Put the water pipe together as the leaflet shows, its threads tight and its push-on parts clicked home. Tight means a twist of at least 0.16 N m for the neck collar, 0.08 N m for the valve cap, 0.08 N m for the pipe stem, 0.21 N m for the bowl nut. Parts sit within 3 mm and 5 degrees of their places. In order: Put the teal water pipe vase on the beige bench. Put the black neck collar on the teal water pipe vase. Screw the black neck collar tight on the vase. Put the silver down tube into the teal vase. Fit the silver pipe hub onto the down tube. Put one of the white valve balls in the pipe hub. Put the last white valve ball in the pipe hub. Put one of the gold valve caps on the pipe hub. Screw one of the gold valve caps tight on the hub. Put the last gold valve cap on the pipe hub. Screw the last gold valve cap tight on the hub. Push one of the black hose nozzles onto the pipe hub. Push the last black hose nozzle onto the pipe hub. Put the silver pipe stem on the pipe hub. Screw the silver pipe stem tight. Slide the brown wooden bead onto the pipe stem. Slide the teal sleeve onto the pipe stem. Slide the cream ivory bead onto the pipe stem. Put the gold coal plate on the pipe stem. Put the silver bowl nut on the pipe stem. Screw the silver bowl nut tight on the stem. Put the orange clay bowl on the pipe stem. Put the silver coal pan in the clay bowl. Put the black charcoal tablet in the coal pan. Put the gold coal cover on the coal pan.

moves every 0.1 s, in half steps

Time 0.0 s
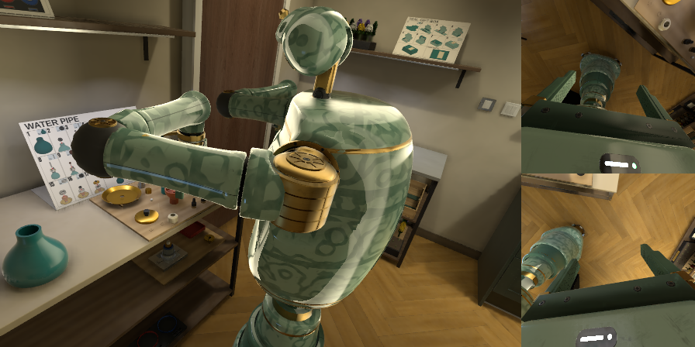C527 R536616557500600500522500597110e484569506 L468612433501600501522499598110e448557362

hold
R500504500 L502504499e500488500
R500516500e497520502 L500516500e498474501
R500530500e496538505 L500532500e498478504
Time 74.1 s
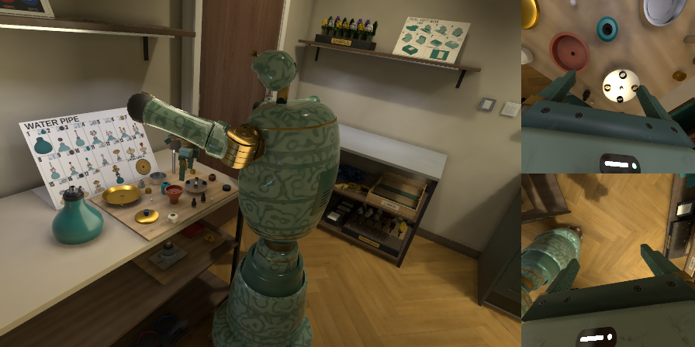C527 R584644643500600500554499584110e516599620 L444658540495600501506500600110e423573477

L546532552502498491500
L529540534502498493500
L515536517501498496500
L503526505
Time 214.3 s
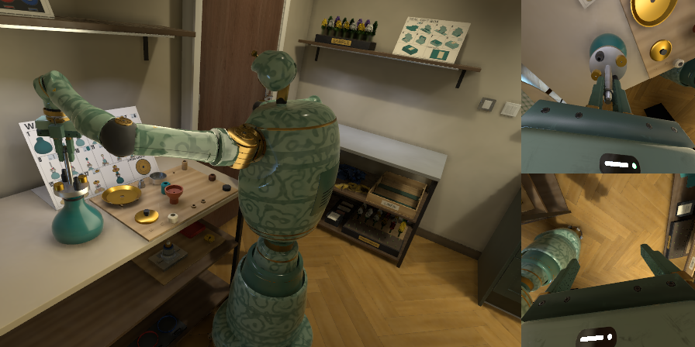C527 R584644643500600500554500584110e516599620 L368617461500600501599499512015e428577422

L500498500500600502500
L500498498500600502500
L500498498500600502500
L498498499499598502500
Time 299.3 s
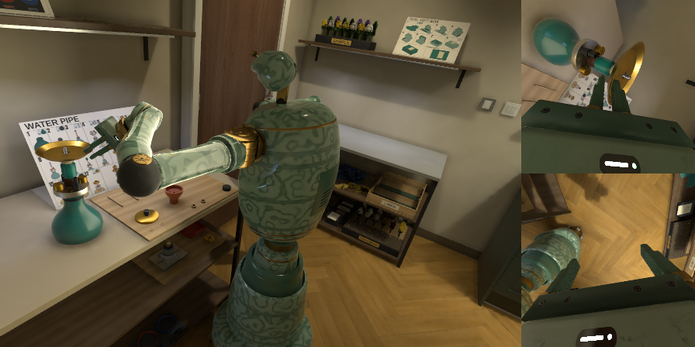C527 R584644643500600500554500584110e516599620 L384610461421561493440420495014e448587396

hold
hold
hold
L517486502
L534474504
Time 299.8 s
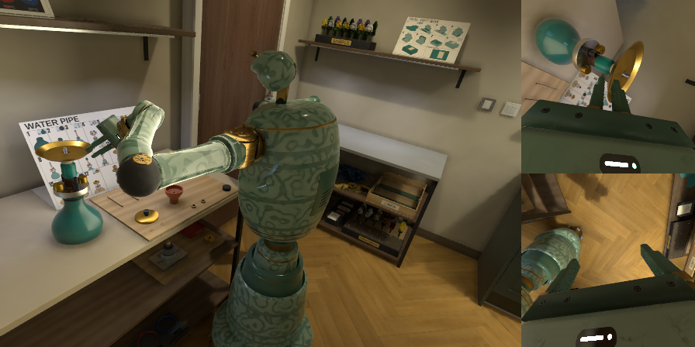C527 R584644643500600500554500584110e516599621 L386608461421561493440420495014e448587396

L537470507500498500500
L532472511499494496500
L514484521501484489500
L496496534502476485500
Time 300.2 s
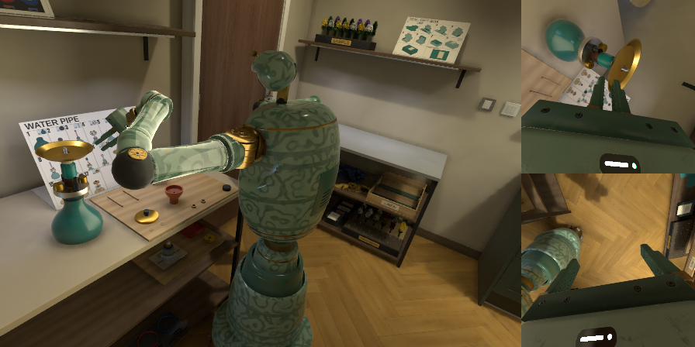C527 R584644643500600501554500584110e516599620 L391603465425565487436424489014e444585400

L484502550502472483500
L478506559504470483532
L479516563506468484500
L481528563506468484500
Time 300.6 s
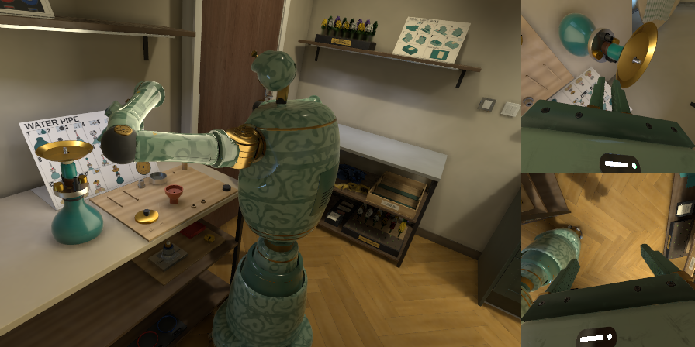C527 R584644643500600500554499584110e516599620 L387606478439575474431434471014e429580419

L484542560508468483500
L489552554511470485500
L491556554511470485500
L491558554513470484500
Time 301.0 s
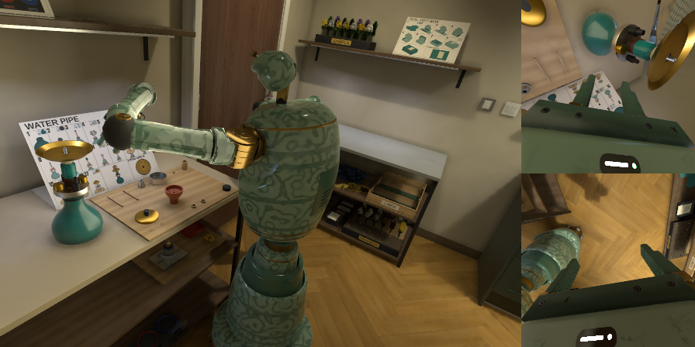C527 R584644643500600500554499584110e516599620 L384618491456583466433445450046e422579436

L493556555513470486500
L495558555513470486500
L498558556515470488500
L500558558516470490500
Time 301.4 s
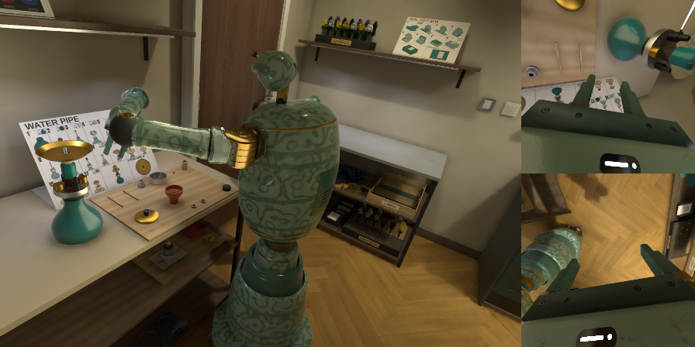C527 R584644643500600500554500584110e516599620 L383631504474591467442457430046e419583451

L504556557518470489500
L508558558518470491500
L511558559518470491500
L513556561518470491500
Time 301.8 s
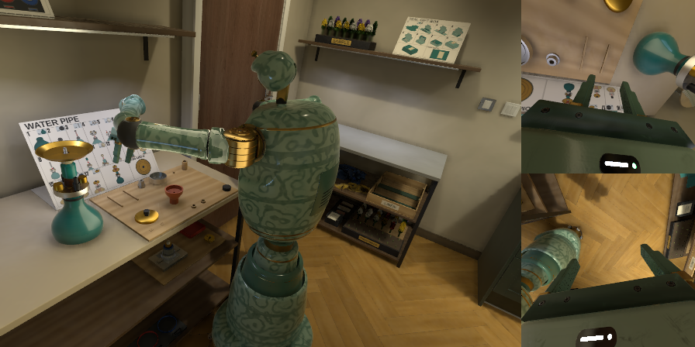C527 R584644643500600500554500584110e516599621 L385643517489596473458471414046e419589463

L518554562519468493500
L520554561519468495500
L520554561522470497500
L520556561522470498500e506528525
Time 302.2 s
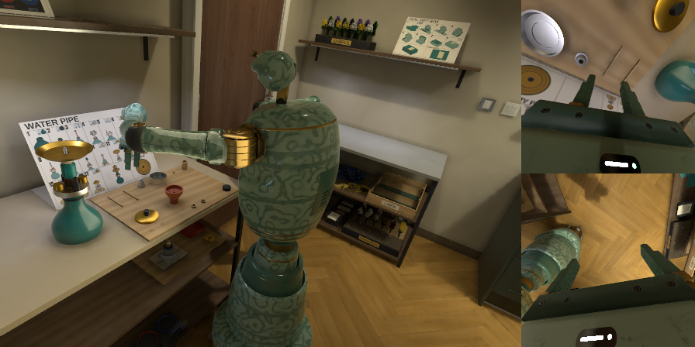C527 R584644643500600500554500584110e516599621 L389655530498599485480485403046e421596472

L519554557520470499500
L515552550520470499500
L511550536518474499500
L506548523515480502500
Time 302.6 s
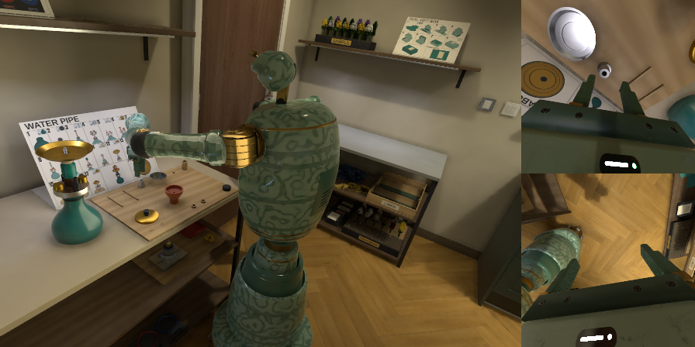C527 R584644643500600500554500584110e516599621 L393667540501600497501497400046e423602476

L502538510511488501500
L500528502
L500514500
L500504500
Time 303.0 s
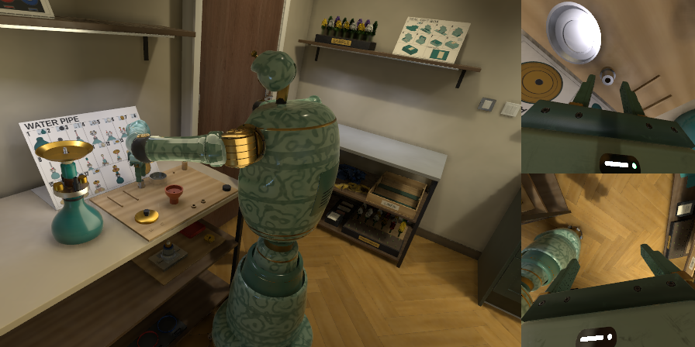C527 R584644643500600500554500584110e516599621 L393672541501600500504500400046e423606476

hold
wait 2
L502504500
L502508500
L500510500
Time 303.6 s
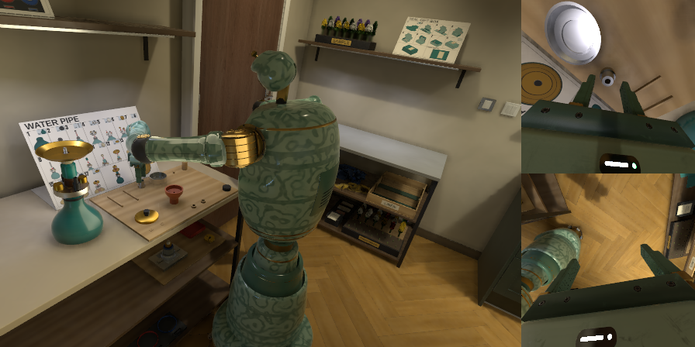C527 R584644643500600500554500584110e516599621 L393673541501600501504501400046e423607476

L500510500
L502510500
L502510500
L500510500
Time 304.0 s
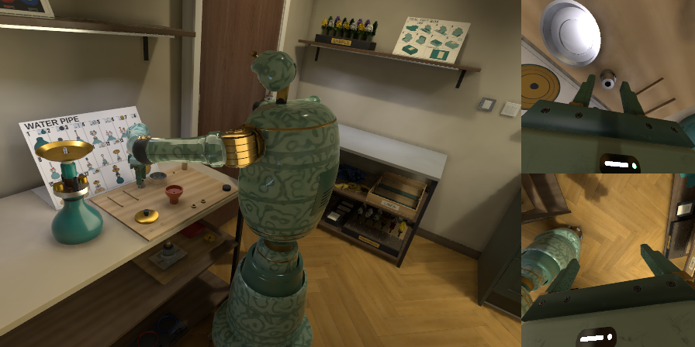C527 R584644643500600500554500584110e516599621 L393675541501600501504501400046e424608476

L500508500
L500508498
L500510498
L502510500
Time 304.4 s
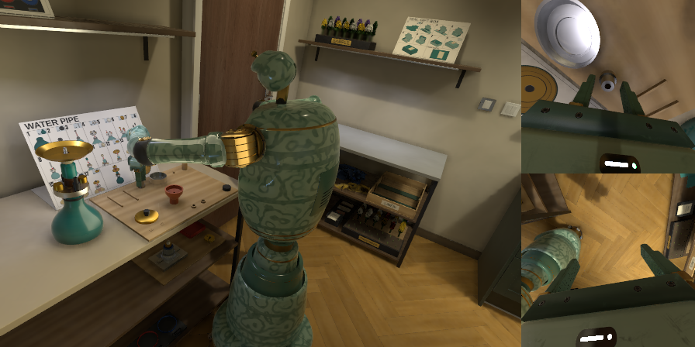C527 R584644643500600500554500584110e516599621 L393678541501600501504501400046e424609477

L502510500
L502510500
L500510500
L500508500
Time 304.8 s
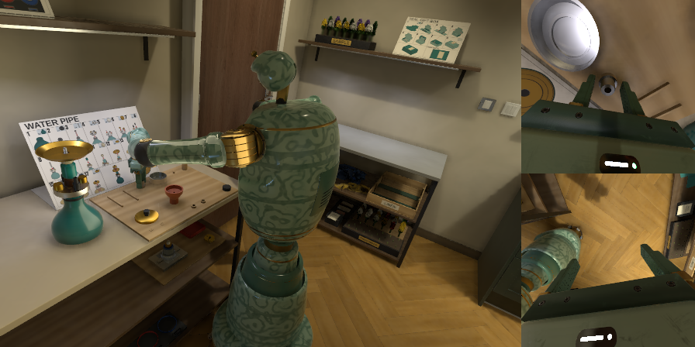C527 R584644643500600500554500584110e516599621 L393680541501600501504500400046e425611477

L500508500
L502504500500500502500
hold
hold
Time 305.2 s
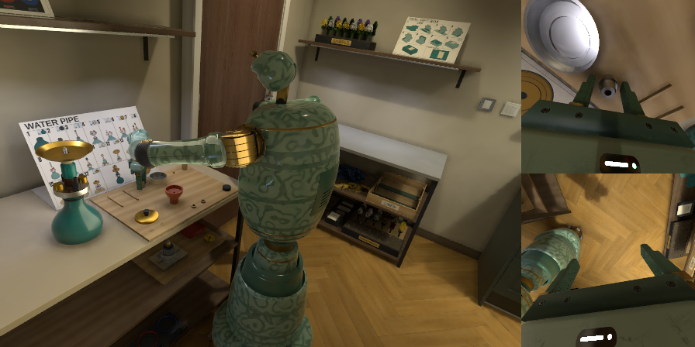C527 R584644643500600500554500584110e516599621 L393681541500600501504501400046e425611477

L500500498500500500460
L500500500500500500460
L500498500500500500463
hold
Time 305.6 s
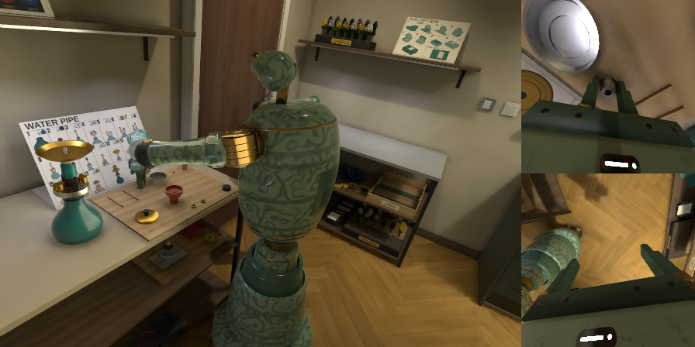C527 R584644643500600500554500584110e516599621 L393681541500600501504501400030e425611477

hold
hold
L501480498500498500500
L499460496500494500500
L496442483500484500500
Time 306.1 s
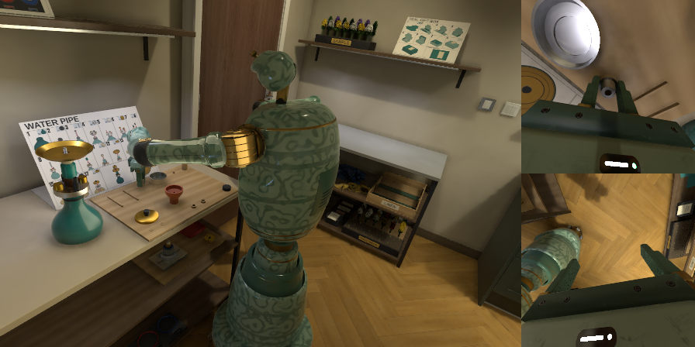C527 R584644643500600500554500584110e516599621 L393677541500600501506501400030e424609476

L491430465500474500500
L486420454500468500500e481450449
L485418448500466498500e483446449
L486418446500466498500
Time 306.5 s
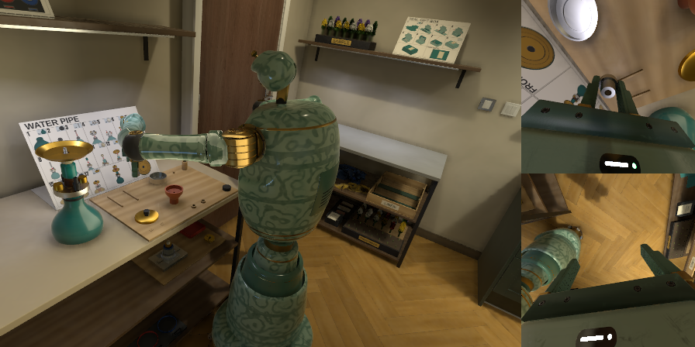C527 R584644643500600500554500584110e516599621 L390661532499600501528501404030e420599465

L486418444500466498500
L484416446500464498500
L484418446500464498500
L484418446498466499500
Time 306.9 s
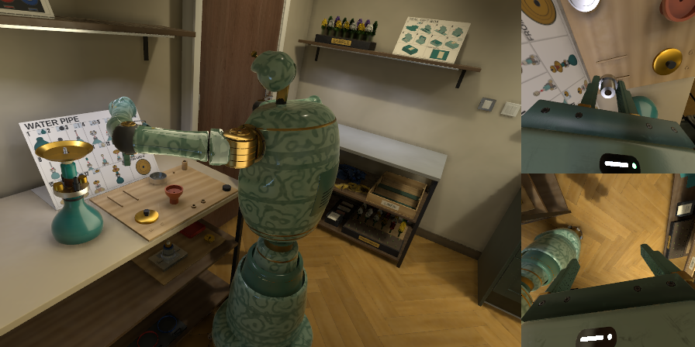C527 R584644643500600500554500584110e516599621 L386643520500600501553501415030e419589454

L484418446498466499500
L484416444500464500500
L486416444500464500500
L486418444500466498500
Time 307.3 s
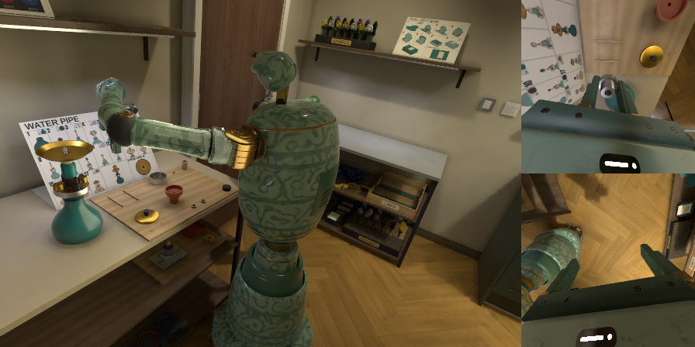C527 R584644643500600500554500584110e516599621 L383625508499600501573501432030e420579446

L484418446500466498500
L483420442500464500500
L482424437498464500500
L480438429500466500500
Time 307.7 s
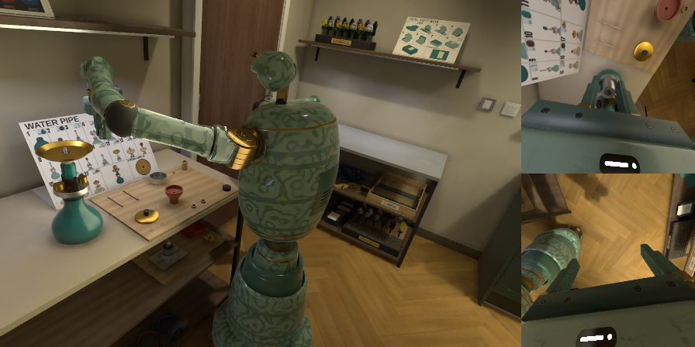C527 R584644643500600500554500584110e516599621 L379608495500600501588501453030e423570440

L476450422500466500500
L474466414500466498500
L472480408498464499500
L475490411498464500500
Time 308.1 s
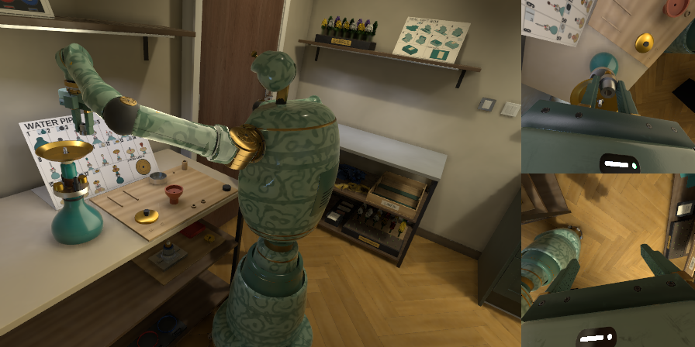C527 R584644643500600500554500584110e516599621 L373600477500600501598500478030e426567432

L477496417500466502500
L481502433500470500500
L485508450498476500500
L493516471498486500500
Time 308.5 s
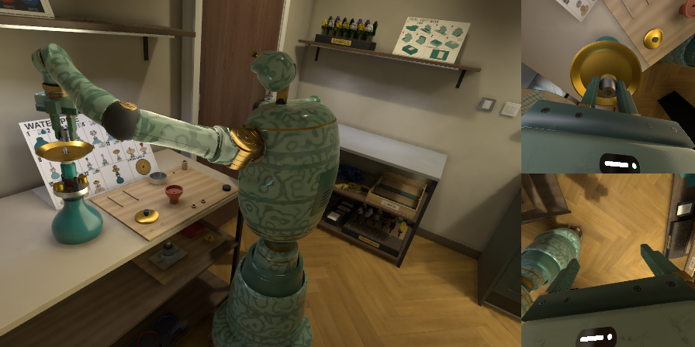C527 R584644643500600500554500584110e516599621 L368600462500600501600500501030e428568426

L499520488500494500500
L499512496
L500502500
hold
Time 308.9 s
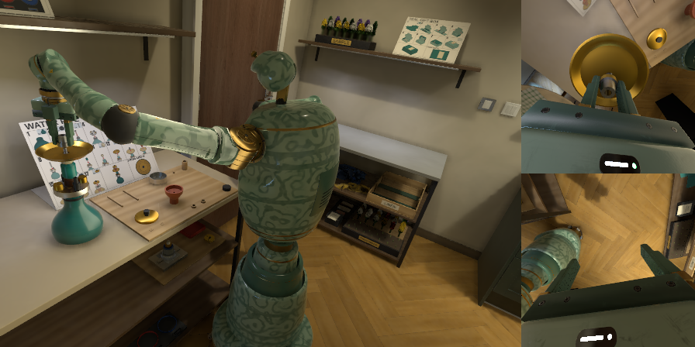C527 R584644643500600500554500584110e516599621 L368603460500600501600500504030e428570425

hold
hold
L502502500
L502508500
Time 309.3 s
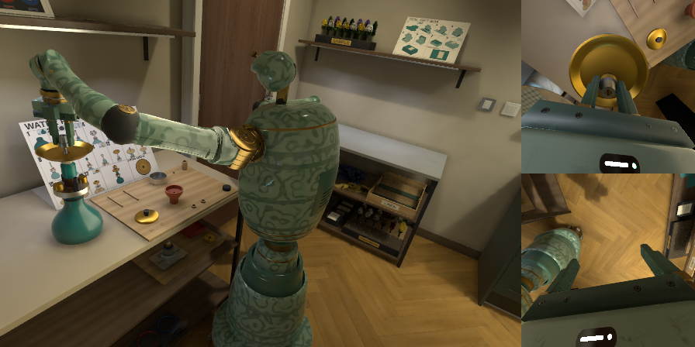C527 R584644643500600500554500584110e516599621 L368604460500600501600500504030e428570425

L502510500
L502508500
L502508500
L502508500
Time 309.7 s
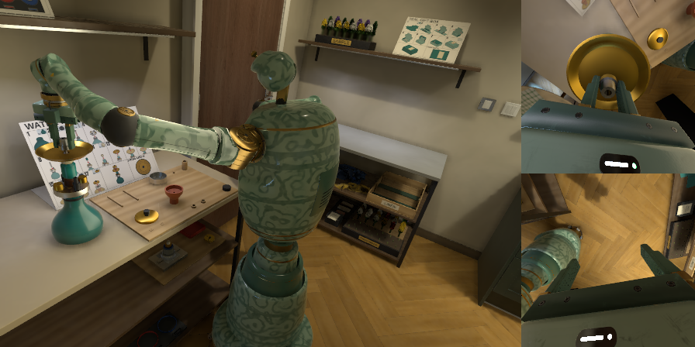C527 R584644643500600500554500584110e516599621 L368606460500600501600500504030e428571424

L500508500
L500508500
L502508500
L502508500
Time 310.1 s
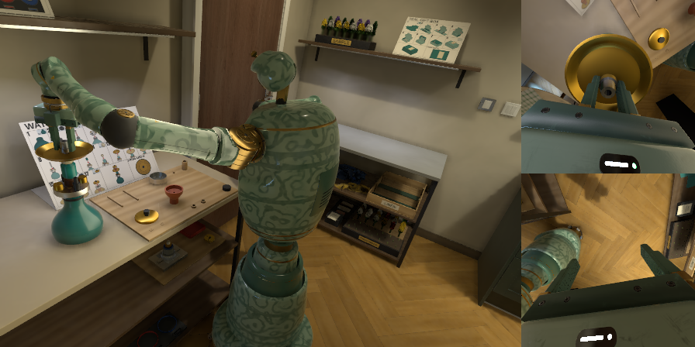C527 R584644643500600500554500584110e516599621 L368608460500600501600500504030e428572424

hold
L500498500
hold
hold
hold
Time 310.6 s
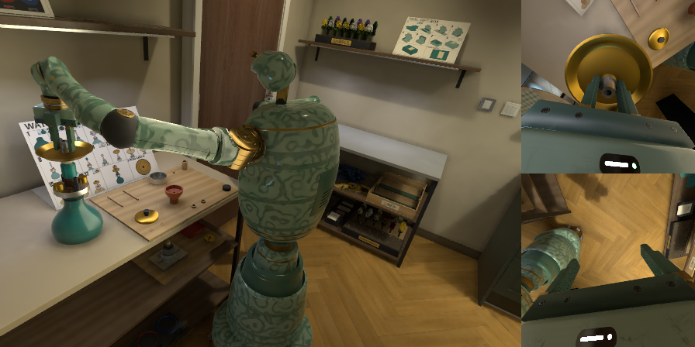C527 R584644643500600500554500584110e516599621 L368608460500600501600500504030e428572424

hold
hold
L502500500500516500500
L502500500500536500500
L500500500500566500500
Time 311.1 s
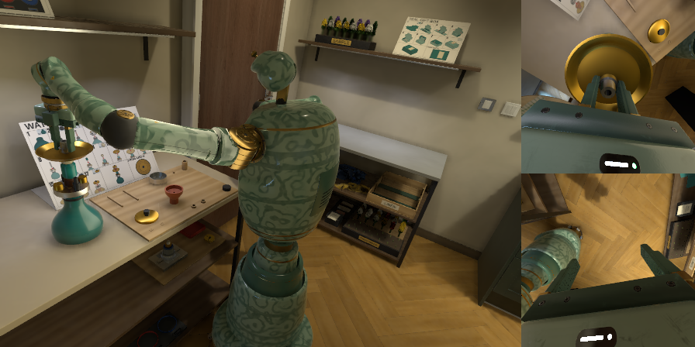C527 R584644643500600500554500584110e516599621 L368608460500600501599500484030e428573424

L500500500500592500500
L502500500500602500500
L502500500500604500500
L500500500500604500500
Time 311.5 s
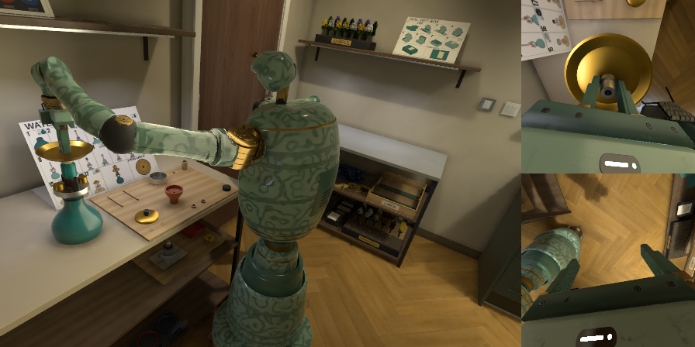C527 R584644643500600500554500584110e516599621 L368608460500600501559501419030e427576424

L500500500500604500500
L500500500500604500500
L500500500500606502500
L502498500500606502500
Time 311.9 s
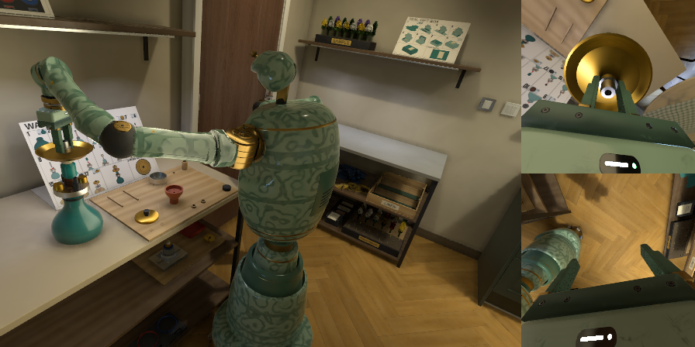C527 R584644643500600500554500584110e516599621 L368608460500600501483501401030e426579425

L502498500500604500500e500504500
L500498500500604500500e500496500
L500498500500596500500
L500498500500560500500
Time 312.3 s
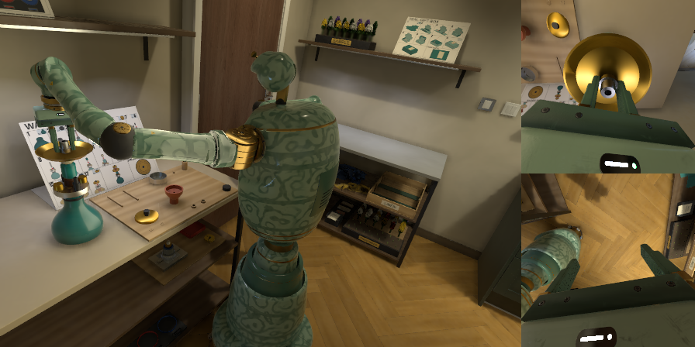C527 R584644643500600500554500584110e516599621 L368608460500600501422501438030e426581425

hold
hold
hold
L502498500500502500514
hold
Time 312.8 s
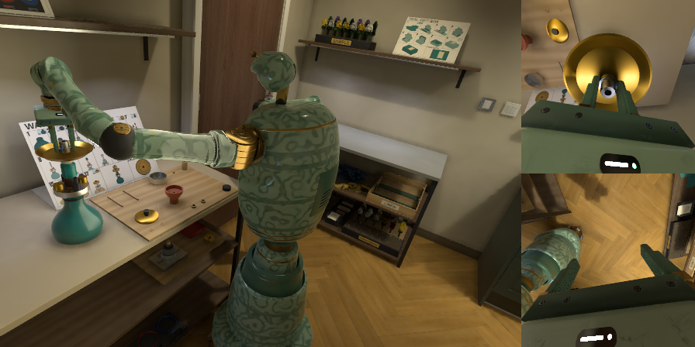C527 R584644643500600500554500584110e516599621 L368608460500600501419501441039e426581425

hold
L500500500
L500500500500492500500
L500500500500454500500
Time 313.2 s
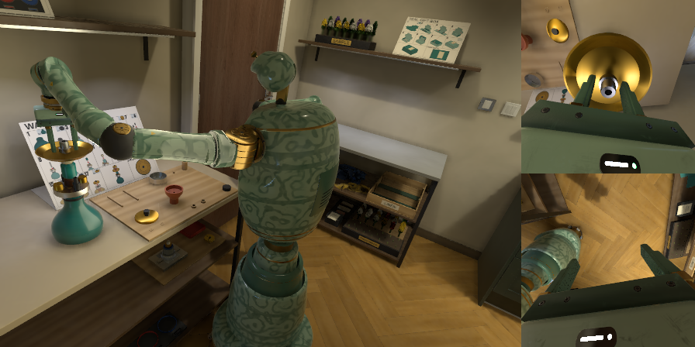C527 R584644643500600500554500584110e516599621 L368608460500600501420501440044e426581426

L502500500500412500500
L502500500500394500500
L502498500500392500500
L501498498500392500500
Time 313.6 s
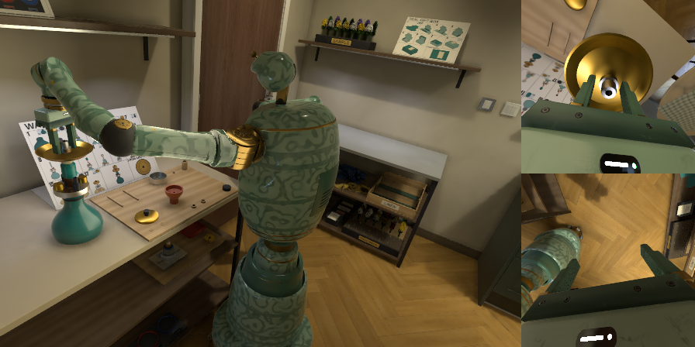C527 R584644643500600500554500584110e516599621 L368608460500600501482501402044e427578425

L501500498500392500500
L500500500500392500500
Re502500500 L500498500500392500500e505478497
L502498500500392500500
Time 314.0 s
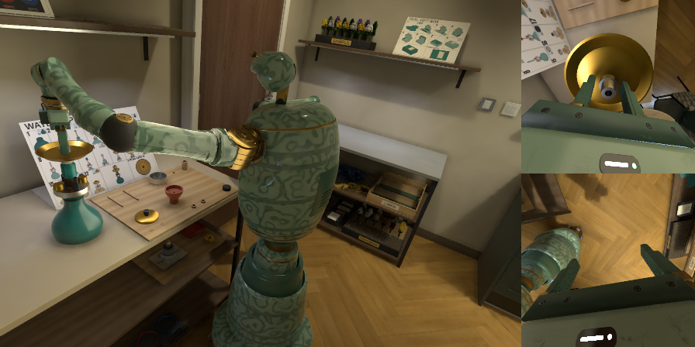C527 R584644643500600500554500584110e516599621 L368608460500600501560501420044e428574424

L502498500500392500500
L502500500500392500500
L500500500500392500500
L502500500500394500500
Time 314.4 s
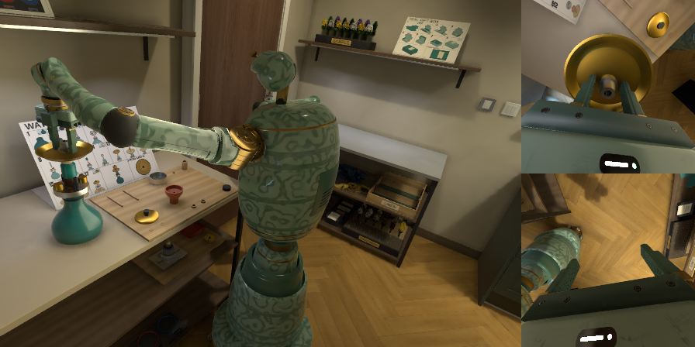C527 R584644643500600500554500584110e516599621 L368608460500600501600500491044e429571424

L502498500500394500500
L502498500500392500500
L500498500500392500500e508480500
L500500500500392500500
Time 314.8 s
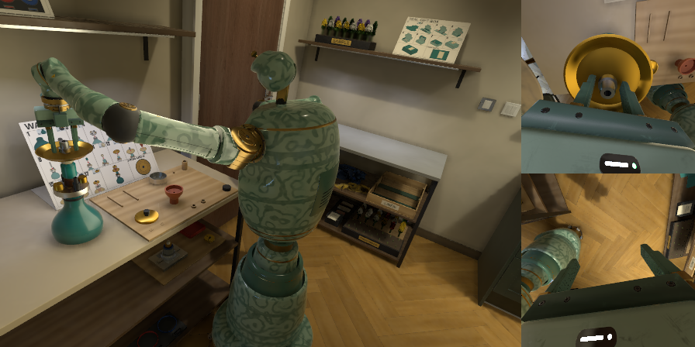C527 R584644643500600500554500584110e516599621 L368608460500600501574500567044e430567424

L502498500500392500500
L502500500500392500500
L502500500500392500500e498502500
L500498500500394500500
